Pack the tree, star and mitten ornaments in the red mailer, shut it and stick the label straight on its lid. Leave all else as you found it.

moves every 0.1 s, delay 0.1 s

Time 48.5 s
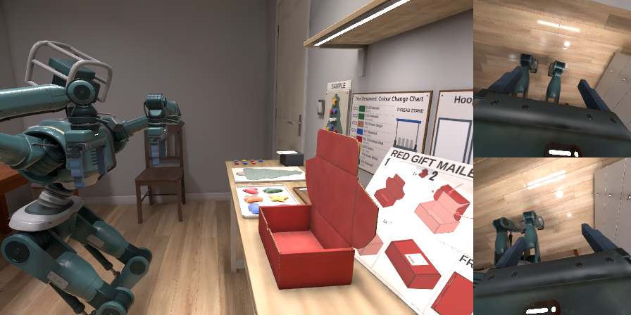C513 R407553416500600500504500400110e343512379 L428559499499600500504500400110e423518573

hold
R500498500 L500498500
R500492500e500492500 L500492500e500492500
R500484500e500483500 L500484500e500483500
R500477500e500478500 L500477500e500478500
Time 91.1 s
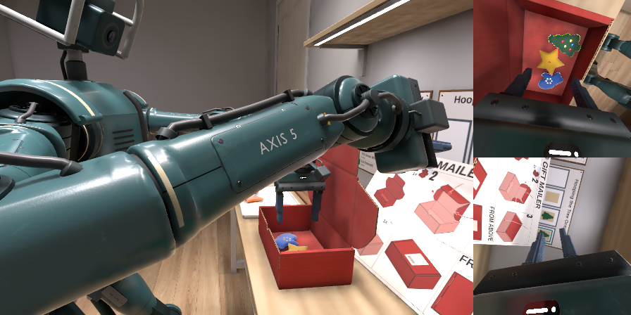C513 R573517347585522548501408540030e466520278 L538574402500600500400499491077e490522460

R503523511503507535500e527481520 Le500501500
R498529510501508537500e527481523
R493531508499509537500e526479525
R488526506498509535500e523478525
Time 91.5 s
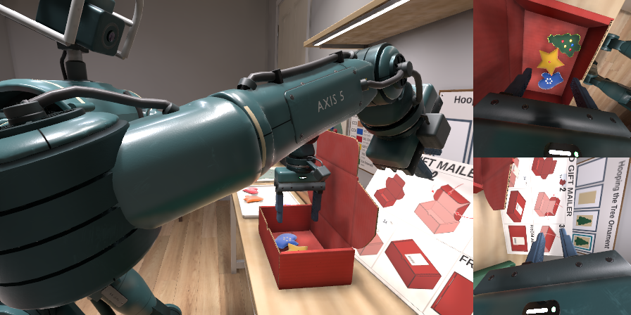C513 R574529352567561543552421531030e478513286 L538574402499600500400499491077e490522460

R484517504496509531500e519477524
R481509502495509528500e514476522
R480502500495509525500e512478521
R480497499495509523500e510480520
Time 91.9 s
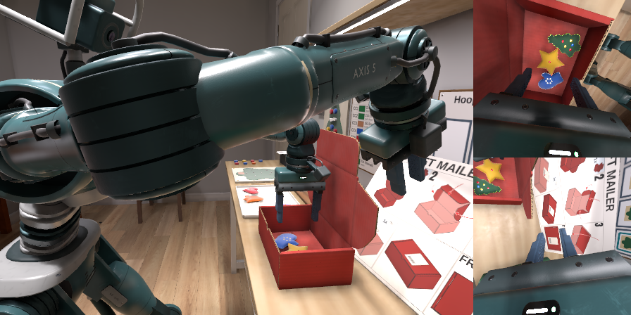C513 R568537354537587532586455525030e486504296 L538574402499600500400499491077e490522460

R481493499494508520500e508482519
R482490499494507516500e506482517
R484489499495506513500e503483514
R487489498496505511500e502486512
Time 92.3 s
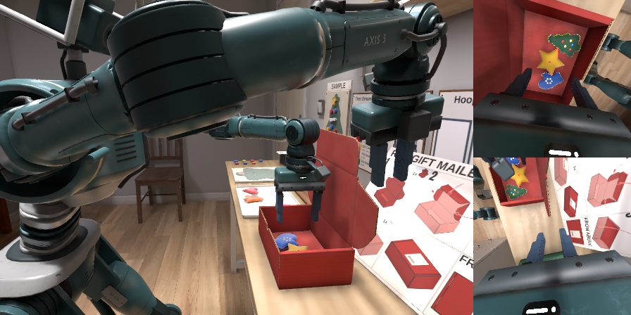C513 R560534354513597522597484516030e490496303 L538574402499600500400499491077e490522460

R490490499497504509500e502489511
R492492499498503507500e502492508
R494494500498502504500
R497498499499501502500
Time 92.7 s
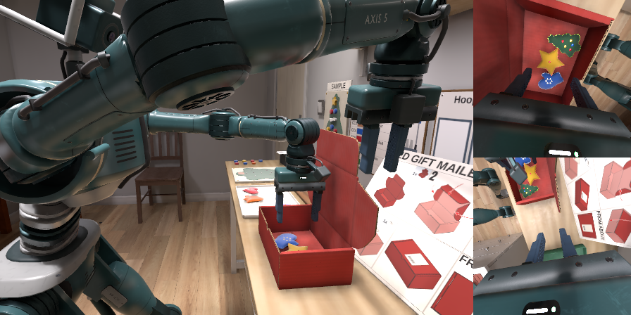C513 R555530353500599517600498510030e490491308 L538574402499600500400499491077e490522460

hold
hold
R500500500
hold
R502502503500500500506 L500497503500500499497
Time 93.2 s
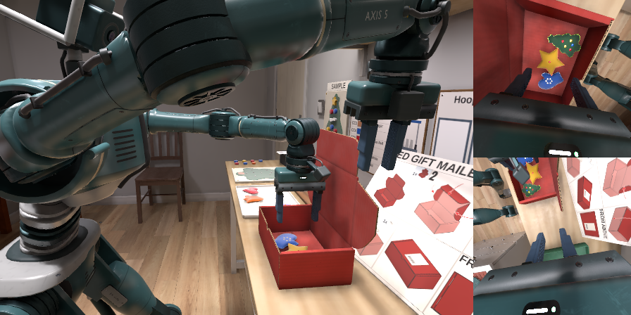C513 R554529353499599516600500509030e491490308 L538574402499600500400499491077e490522460

R507508508 L499488509
R513515516499500500511 L499477518498499498493e499488523
R519520523 L499468527497498497500e497483534
R520522525 L499462534497498497493
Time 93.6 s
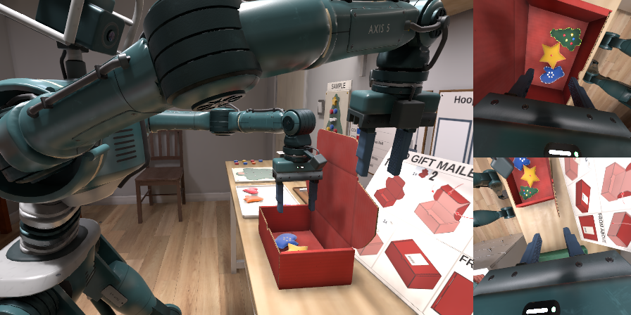C513 R558533358499599515600500509044e493492312 L538567408502600498400502491069e490520465

R517518520 L499460537497499497500
R512512513 L500461538496499497491
L503465541496499497500
L509469543496500499491
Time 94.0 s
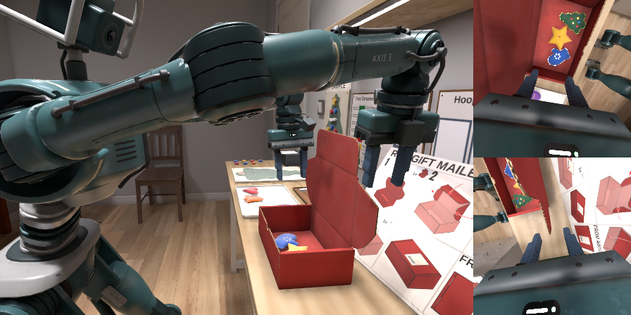C513 R564540365498599515600500509044e498495322 L538551423507599492401506488053e487513481

R500500500 L517475544497501501500
L526482542497501502500
L533490537497502504500
L535495530498502504500
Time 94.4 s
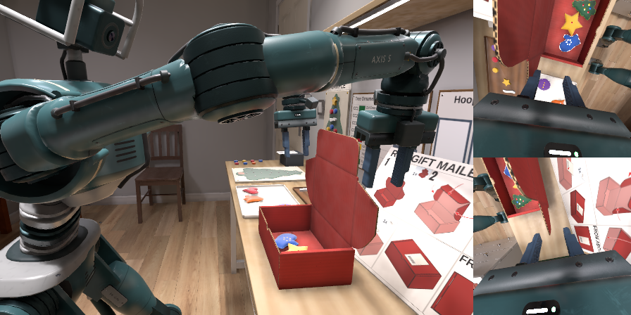C513 R564540365499599515600500509044e499496323 L546541442506599487401505489044e483509489

L529499521499501503500
L520501513500501502500
hold
L503500501
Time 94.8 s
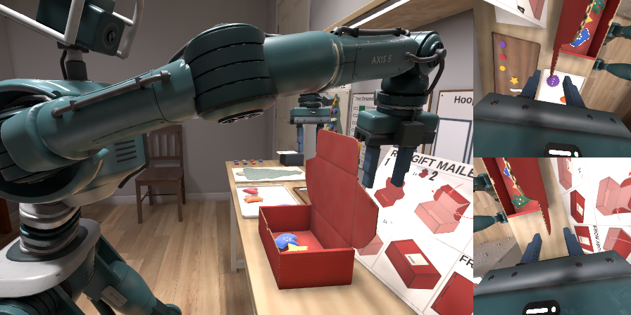C513 R564540365499599515600500509044e499496323 L557540450501599484400500492044e487506480

hold
hold
R494506501500501498497 L498508494500500499496
R488512502501501495500 L497517491500499498486e497508512
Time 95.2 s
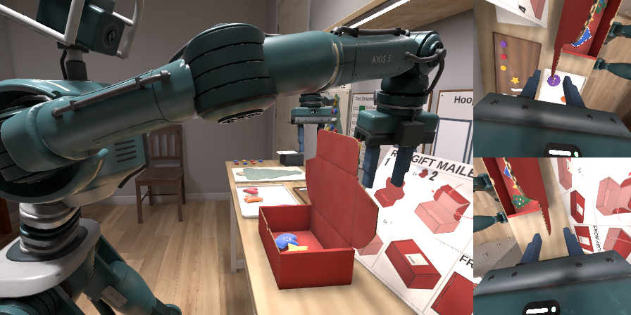C513 R564541365499599515600500509044e499496323 L557540450502599485400501492044e487506478

R491521503501500496500 L498524492
R497528504e500508494 L500527494499500499488
R501529504 L501527497
R501521502 L501521499
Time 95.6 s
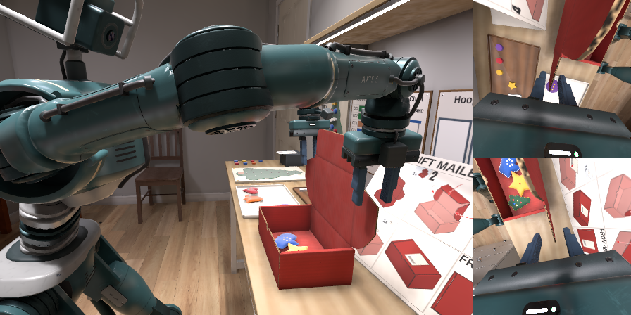C513 R561551367503599516600495508041e497498316 L557551446504599484400503491024e486511482

R500511500500500500483 L500510499
hold
R501500500
R501500500500500500476 L500500500500500500476
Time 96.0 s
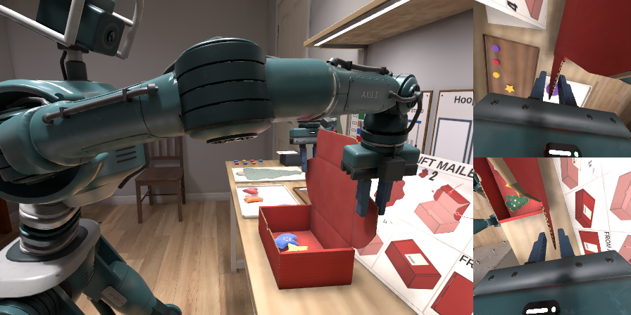C513 R561555367503599516600496508024e497500316 L557555446504599484400503491024e486514483

R500500500
L500500500
hold
hold
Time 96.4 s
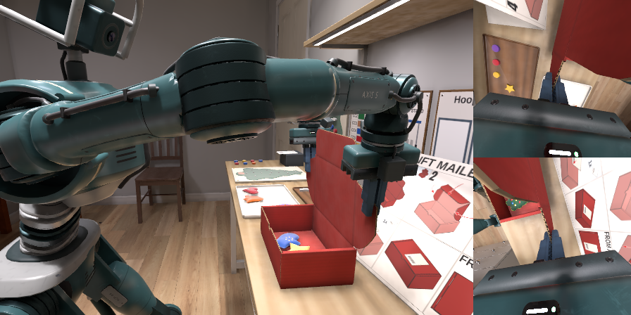C513 R561555367503599516600496508003e497500316 L557555446504599484400503491003e486514483

R500500500500500499500
hold
hold
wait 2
R498499500500508499500 L496499500500492501500
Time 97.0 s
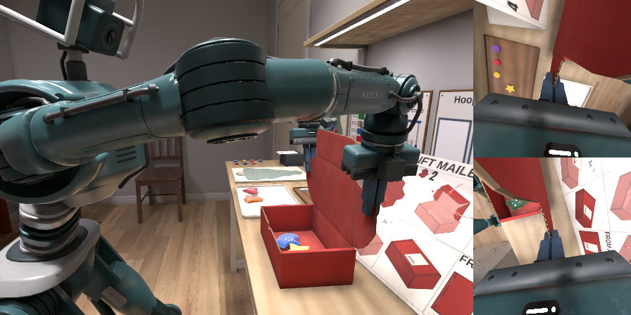C513 R561555367503599516600496508002e497500316 L557555446505599484400503491002e486514483

R494500501501517499500 L492499499500483501500
R491500502501526499500 L488499497500474501500
R489500502501532500500e492491488 L486499495500468501500e494499515
R488500504501534500500e493489491 L486500493499465502500e495498512
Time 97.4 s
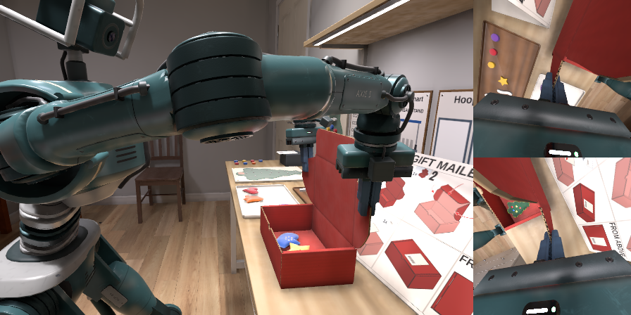C513 R559555367506599516599496486002e496499312 L554555446508599485405503469002e484515488

R488500506501535500500e494489494 L487500492499465502500
R489500508501535501500e496491498 L489500490500465501500
R490500509502535501500e498490502 L490500489500465501500
R491500511501535501500 L492499488500465501500
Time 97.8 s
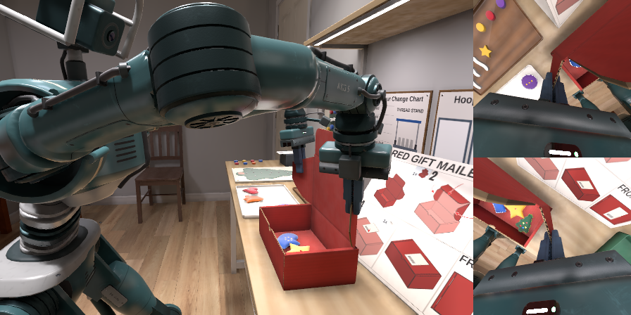C513 R554555369513598512580497439002e493495310 L549555443513599489432501427002e482515492

R492499513501535501500 L494499487500464501500
R494499513501535501500 L496499486500464501500
R496500514501535501500e503489517 L497500485500465500500
R497500514501534500500 L498500486500467500500e506496485
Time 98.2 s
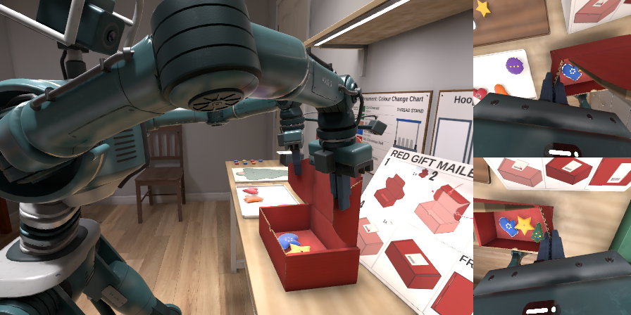C513 R551555374516598506539499408002e494491313 L546554437516599496477500403002e484514489

R496501513501530498500 L498501487500470497500e505495488
R492505507502519491500 L493505491500481490500
R487509501502507483500 L487508495501493482500
R483512499502501479500 L483511498502499479500
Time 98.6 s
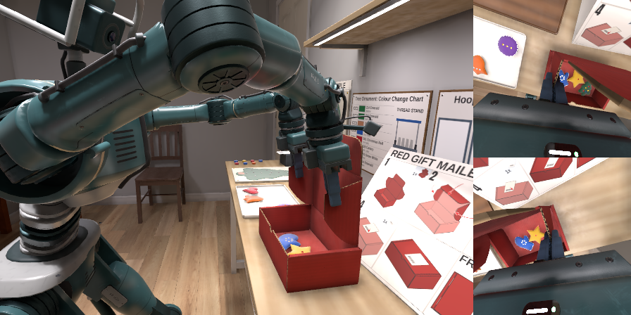C513 R549556379523597500499501400002e494487318 L545555432521598503518500402002e485513487

R484513499501500479500 L484512498502500478500
R486516498500499480500 L485514498502502479500
R487517497499497480500e501514489 L486514499502504479500
R489517495498495480500e504521490 L488514499503506480500
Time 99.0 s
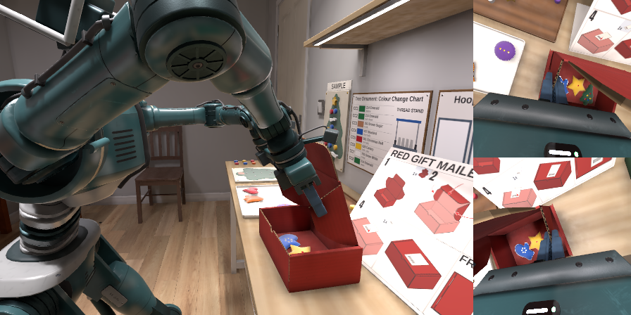C513 R542561378552585503500504400003e490485311 L538561432550586507518498402002e480517496

R491517495496494482500e506525492 L489513500504508481500
R494514496495494486500e506525494 L491511500504508485500
R497511496496496490500 L494507499502507489500
R500506497497499494500 L497504498501505494500
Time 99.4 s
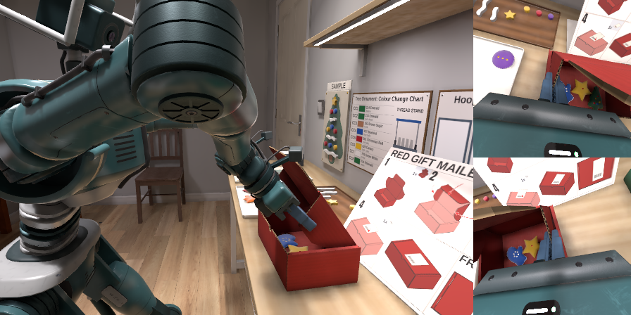C513 R537567377572569508510501401003e491495306 L533567433571570509510502401003e477521501

L498502499
R504501499497501500500
hold
hold
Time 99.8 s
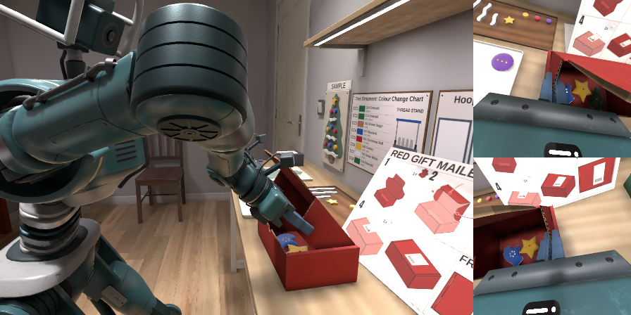C513 R536568377576565509512499401003e491497305 L533568433574566508509502400003e477523501

R500500500500500500500
hold
hold
hold
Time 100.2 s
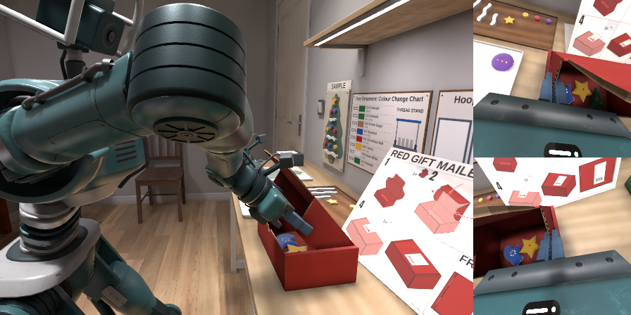C513 R536568377576565510513500401002e491498305 L533568433574566508509502400003e477523501

R503500500499500500524
hold
hold
hold
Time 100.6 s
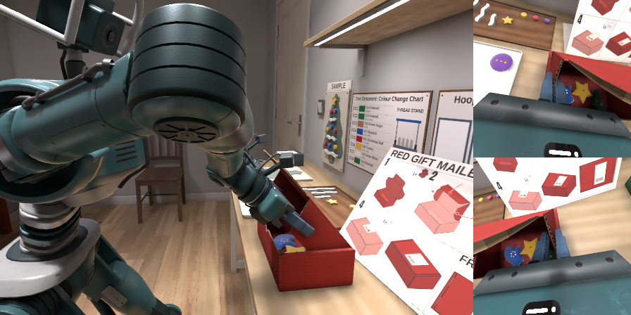C513 R536568377576565510513500401019e491498305 L532568432575566506506502400002e477523502

hold
hold
R500499500
R494494498498502500500
R487487497
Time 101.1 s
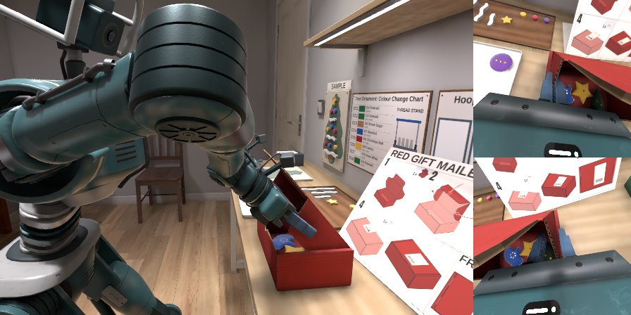C513 R536568377576565510513499401026e491498305 L532568433574567506506502400002e476523502

R482481495499500502500
R480480490501499505493e483486484
R488487479502496514500e469488465
R499495468504493523500e458496454
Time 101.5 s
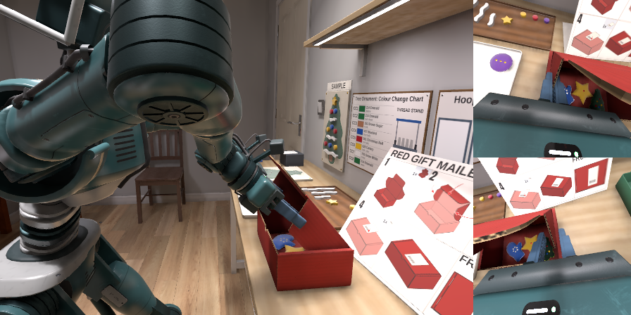C513 R530561374574567508512499401025e487493301 L533568433574567506506502400002e476523502

R509496467506491528494e462506459
R515492475506490528500e480513477
R519490483506490527496e498514493
R523489490506491527500e515508510
